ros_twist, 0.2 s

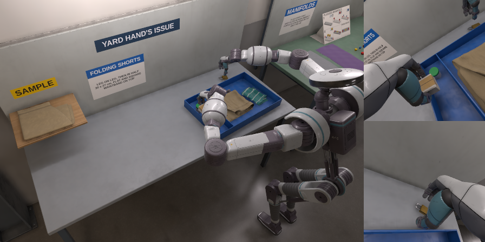R 971 -84 954, 2 -1 -100, 93 -36 2, 66, tips 22 15 153, 30 101 155, 6 101 155. L 711 325 979, 1 0 -100, -100 1 -1, 45, tips 21 -23 153, 30 -89 154, 6 -89 155. Base. Camera -301 1318 2328, 54 -42 -73, -59 -80 2

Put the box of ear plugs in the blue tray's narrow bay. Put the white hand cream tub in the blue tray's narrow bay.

right_twist: {linear: {x: 0.051, y: -0.100, z: -0.033}, angular: {x: -0.02, y: -0.01, z: -0.14}}
right_gripper: {position: 0.067}
right_thumb: {thumb_x: 0.000, thumb_y: 0.000, thumb_z: 0.000}
right_index: {index_x: 0.000, index_y: 0.000, index_z: 0.000}
right_middle: {middle_x: 0.000, middle_y: 0.000, middle_z: 0.000}
left_twist: {linear: {x: -0.023, y: -0.081, z: -0.034}, angular: {x: 0.00, y: 0.00, z: 0.00}}
left_gripper: {position: 0.031}
left_thumb: {thumb_x: 0.000, thumb_y: 0.000, thumb_z: 0.000}
left_index: {index_x: 0.000, index_y: 0.000, index_z: 0.000}
left_middle: {middle_x: 0.000, middle_y: 0.000, middle_z: 0.000}
cmd_vel: {linear: {x: 0.000, y: 0.000}, angular: {z: 0.00}}
